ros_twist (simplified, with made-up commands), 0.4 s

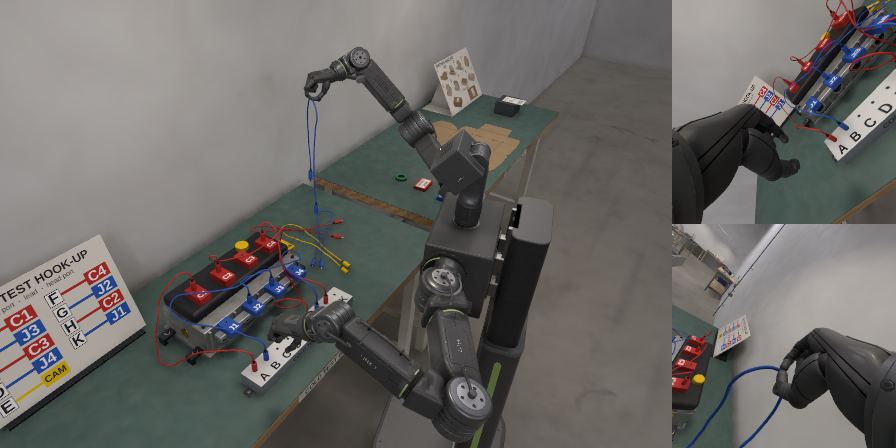R 603 -251 543, 34 40 -85, 56 65 52, 0, tips 14 32 91, 16 44 92, 5 38 53, -8 36 47, -18 35 43. L 380 429 235, 30 12 -95, -92 29 -25, 15, tips 12 -20 104, 13 -58 105, 5 -36 62, -8 -34 56, -18 -33 50. Base. Camera -22 1124 1137, 30 -76 -58, -93 -37 1

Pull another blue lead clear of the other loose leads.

right_twist: {linear: {x: 0.000, y: 0.000, z: 0.000}, angular: {x: 0.00, y: 0.00, z: 0.00}}
right_gripper: {position: 0.000}
right_thumb: {thumb_x: 0.000, thumb_y: 0.000, thumb_z: 0.000}
right_index: {index_x: 0.000, index_y: 0.000, index_z: 0.000}
right_middle: {middle_x: 0.000, middle_y: 0.000, middle_z: 0.000}
right_ring: {ring_x: 0.000, ring_y: 0.000, ring_z: 0.000}
right_little: {little_x: 0.000, little_y: 0.000, little_z: 0.000}
left_twist: {linear: {x: 0.000, y: 0.000, z: 0.000}, angular: {x: 0.00, y: 0.00, z: 0.00}}
left_gripper: {position: 0.015}
left_thumb: {thumb_x: 0.000, thumb_y: 0.000, thumb_z: 0.000}
left_index: {index_x: 0.000, index_y: 0.000, index_z: 0.000}
left_middle: {middle_x: 0.000, middle_y: 0.000, middle_z: 0.000}
left_ring: {ring_x: 0.000, ring_y: 0.000, ring_z: 0.000}
left_little: {little_x: 0.000, little_y: 0.000, little_z: 0.000}
cmd_vel: {linear: {x: 0.000, y: 0.000}, angular: {z: 0.000}}
